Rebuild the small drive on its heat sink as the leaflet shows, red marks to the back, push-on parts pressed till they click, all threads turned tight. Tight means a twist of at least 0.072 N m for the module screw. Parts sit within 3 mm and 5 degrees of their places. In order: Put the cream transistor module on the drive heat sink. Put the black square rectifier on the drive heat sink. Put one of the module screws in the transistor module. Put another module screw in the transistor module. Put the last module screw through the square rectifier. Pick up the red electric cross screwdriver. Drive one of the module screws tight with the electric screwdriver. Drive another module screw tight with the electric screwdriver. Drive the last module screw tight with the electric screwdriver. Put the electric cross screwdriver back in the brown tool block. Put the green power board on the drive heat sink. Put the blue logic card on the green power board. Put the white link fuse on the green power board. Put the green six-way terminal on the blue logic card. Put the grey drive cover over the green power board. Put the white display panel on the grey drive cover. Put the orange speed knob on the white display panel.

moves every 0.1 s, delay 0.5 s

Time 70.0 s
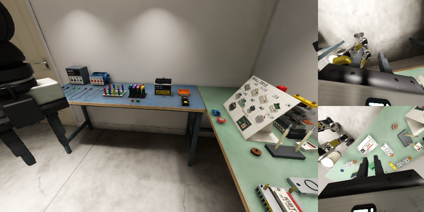C530 R602541309500600500560500580018e620511244 L446551292500600500559500581042e381521274

B548500498
B554500498
B559500498
B563500498
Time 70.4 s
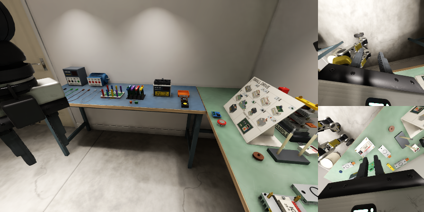C530 R602541309500600500560500580018e620511244 L446551292500600500559500581042e381521274

B567500498
B570499498
B571499498
B572500497
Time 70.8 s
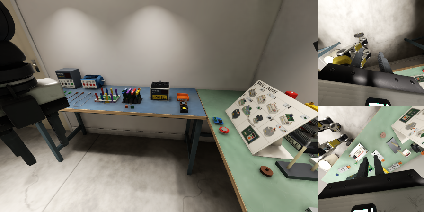C530 R602541309500600500560500580018e620511244 L446551292500600500559500581042e381521274

B572500497
B572500498
B570500498
B567500498
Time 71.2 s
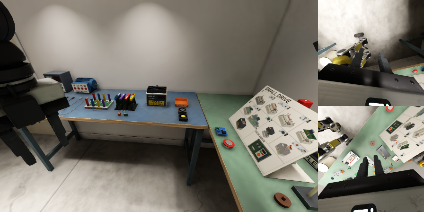C530 R602541309500600500560500580018e620511244 L446551292500600500559500581042e381521273

B563500498
B559500498
B554500498
B548500498
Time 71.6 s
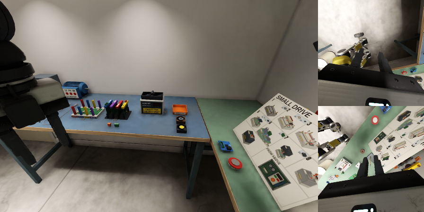C530 R602541309500600500560500580018e620511244 L446551292500600500559500581042e381521273

B541500498
B534500499
B527500499
B520500499
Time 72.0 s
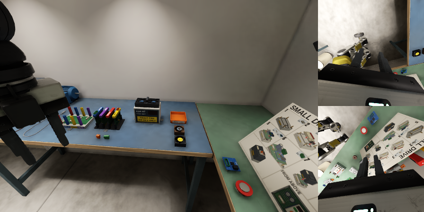C530 R602541309500600500560500580018e620511244 L446551292500600500559500581042e381521273

B512500500
B504500500
B500500496
B500500491
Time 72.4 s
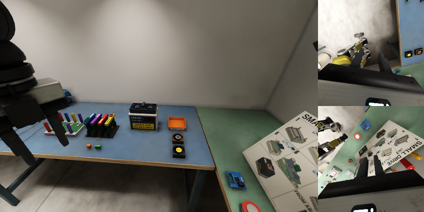C530 R602541309500600500560500580018e620511244 L446551292500600500559500581042e381521273

B501500485
B502500479
B502500472
R501500499 L501500500 B502500467
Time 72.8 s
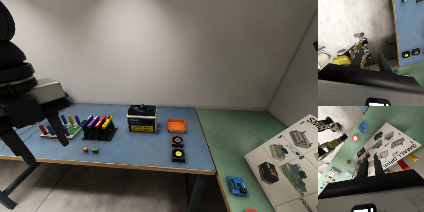C530 R602541309500600500560500580018e620511244 L446551292500600500559500581042e381521274

B502500462
B502500456
B503500451
B503499446
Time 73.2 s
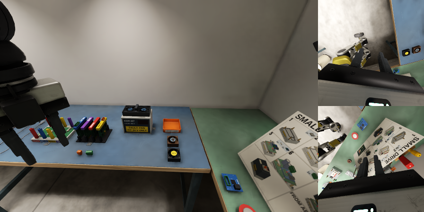C530 R602541309500600500560500580018e620511244 L446551292500600500559500581042e381521274

B503499442
R501500499 B503500437
B504500433
B504500430
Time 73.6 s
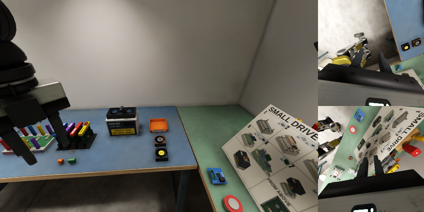C530 R603541309500600500560500580018e620511244 L446551292500600500559500581042e381520274

B504500427
L501499500 B504500423
B504500420
B504499418
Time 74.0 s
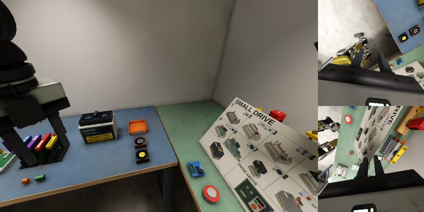C530 R603541309500600500560500580018e620511243 L446551292500600500559500581042e381520274

B504499417
L500500500 B504500415
B505500414
B505500413
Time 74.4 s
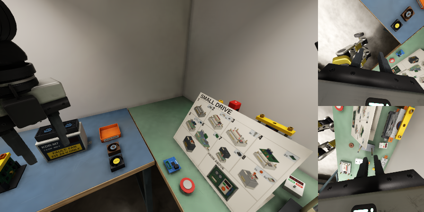C530 R603541309499600500560500580018e620511243 L446551292500600500559500581042e381520274

L500500500500501500500 B505499413
B504499413
B504500413
B504500414
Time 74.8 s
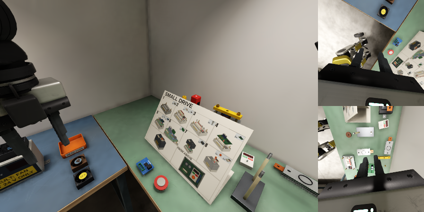C530 R603541309499600500560500580018e620511243 L446551292500600500559500581042e381520274

B505500416
B505500418
B504500420
B504499422
